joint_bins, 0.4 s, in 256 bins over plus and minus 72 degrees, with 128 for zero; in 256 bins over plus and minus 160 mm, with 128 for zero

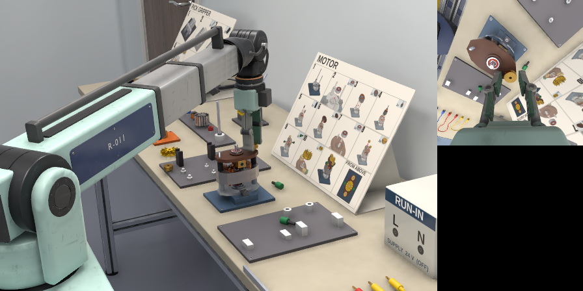R joints -38 93 137 137 0 -93 87, 631 449 130, 0 0 -100, 75 66 0, 33. Torso joints 640. Base. Camera -27 -997 729, 34 87 -36, 92 -39 -6

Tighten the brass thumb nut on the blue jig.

128 128 128 128 129 128 44 89 128 128 128 128
